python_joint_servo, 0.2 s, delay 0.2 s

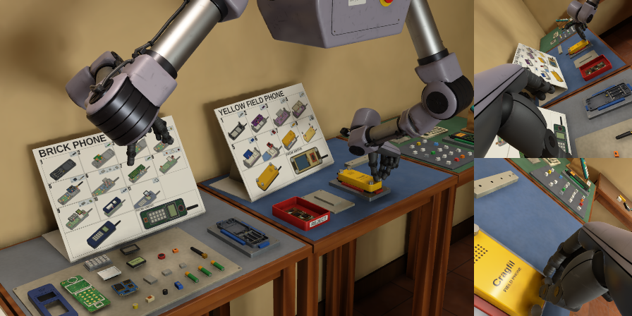R joints -30 9 91 -33 -65 108, 188 -432 57, 0 0 -100, 4 -100 0, 11, tips 16 32 125, 22 60 126, 5 56 125, -12 43 55, -28 40 51. L joints -18 53 125 90 -68 -58, 319 281 289, 0 -17 -98, -18 97 -17, 96, tips 15 12 123, 26 -105 124, 5 -106 125, -16 -106 122, -40 -102 103. Torso joints 731. Base. Camera -832 924 767, 73 -58 -36, -63 -78 -3
right.servo_j([-0.530, 0.157, 1.582, -0.571, -1.140, 1.879])
right.gripper.move(0.011)
right.move_thumb(0.016, 0.032, 0.125)
right.move_index(0.022, 0.060, 0.126)
right.move_middle(0.005, 0.056, 0.125)
right.move_ring(-0.012, 0.043, 0.055)
right.move_little(-0.028, 0.040, 0.051)
left.servo_j([-0.310, 0.931, 2.180, 1.565, -1.189, -1.016])
left.gripper.move(0.096)
left.move_thumb(0.015, 0.012, 0.123)
left.move_index(0.026, -0.105, 0.124)
left.move_middle(0.005, -0.106, 0.125)
left.move_ring(-0.016, -0.106, 0.122)
left.move_little(-0.040, -0.102, 0.103)
torso.move(0.731)
base.move(0.000, 0.000, 0.000)

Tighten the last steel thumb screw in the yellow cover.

right.servo_j([-0.553, 0.164, 1.650, -0.556, -1.164, 1.817])
right.gripper.move(0.042)
right.move_thumb(0.015, 0.016, 0.125)
right.move_index(0.023, 0.076, 0.126)
right.move_middle(0.005, 0.077, 0.126)
right.move_ring(-0.012, 0.041, 0.064)
right.move_little(-0.027, 0.038, 0.058)
left.servo_j([-0.311, 0.931, 2.181, 1.564, -1.189, -1.016])
